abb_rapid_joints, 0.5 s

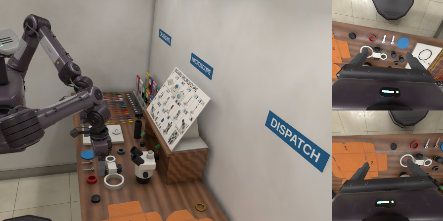R joints 156 58 -140 121 -84 30 141, 392 -300 231, 0 0 -100, 0 100 0, 110. L joints 155 0 -126 110 -32 50 -154, 374 -39 242, 0 0 -100, 0 100 0, 110. Torso joints 653. Base. Camera 223 -1202 942, 38 81 -45, 92 -38 11
T_ROB_R: MoveAbsJ [155.8,58.5,-139.6,121.5,-84.0,30.3,140.6], vmax, fine, tool0;
T_ROB_R: g_MoveTo 110.0;
T_ROB_L: MoveAbsJ [155.3,-0.1,-125.9,110.3,-31.9,50.0,-154.0], vmax, fine, tool0;
T_ROB_L: g_MoveTo 110.0;
Set_torso [652.7];
Set_base [0.0,0.0,0.0];

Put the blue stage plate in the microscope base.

T_ROB_R: MoveAbsJ [156.0,58.6,-139.6,121.6,-84.2,30.3,140.6], vmax, fine, tool0;
T_ROB_L: MoveAbsJ [155.4,-0.1,-125.7,110.4,-32.0,50.0,-153.8], vmax, fine, tool0;
Set_base [17.7,21.1,-4.0];
